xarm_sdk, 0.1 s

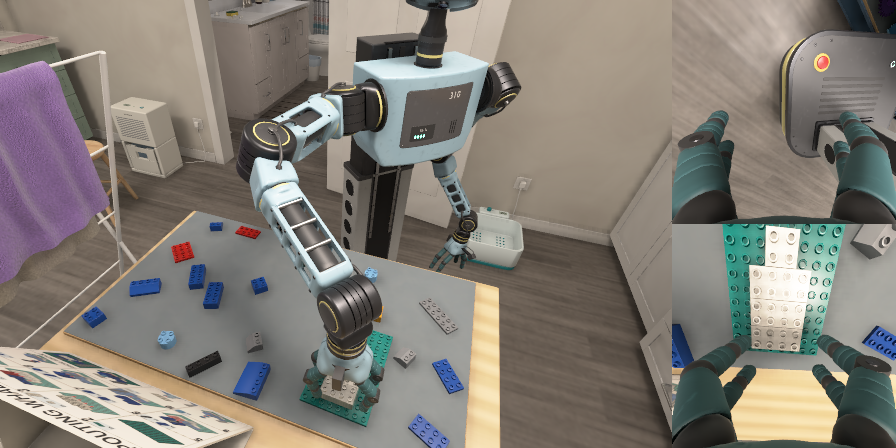R 516 -450 890, 0 0 -100, 66 75 0, 68, tips 19 -42 131, 19 42 131, -19 40 131, -19 -40 131. L 59 268 469, 0 -17 -98, 0 -98 17, 112, tips 19 66 131, 19 -66 131, -19 -66 131, -19 66 131. Base. Camera 785 -612 1499, -70 36 -62, 44 90 3
right.set_servo_cartesian([516.5, -450.2, 890.1, 179.9, 0.2, 138.5])
right.set_gripper_position(517)
right.move_thumb(18.8, -41.7, 131.2)
right.move_index(18.6, 42.4, 130.9)
right.move_middle(-18.6, 40.5, 130.7)
right.move_ring(-18.6, -40.4, 130.7)
left.set_servo_cartesian([58.7, 267.6, 469.2, 170.0, 0.2, 0.1])
left.set_gripper_position(850)
left.move_thumb(18.6, 66.1, 131.1)
left.move_index(18.6, -66.1, 131.1)
left.move_middle(-18.6, -66.1, 131.1)
left.move_ring(-18.6, 66.1, 131.1)
base.move(0.0, 0.0, 0.0)

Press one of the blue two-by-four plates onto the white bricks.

right.set_servo_cartesian([525.7, -399.5, 908.1, 180.3, 0.1, 162.5])
right.set_gripper_position(355)
right.move_thumb(18.9, -31.0, 131.1)
right.move_index(18.6, 31.6, 130.9)
right.move_middle(-18.6, 35.4, 130.7)
right.move_ring(-18.6, -35.2, 130.8)
left.set_servo_cartesian([58.8, 267.8, 468.9, 169.9, 0.1, 0.1])
left.move_index(18.6, -66.1, 131.0)
left.move_middle(-18.6, -66.1, 131.0)
left.move_ring(-18.6, 66.1, 131.0)
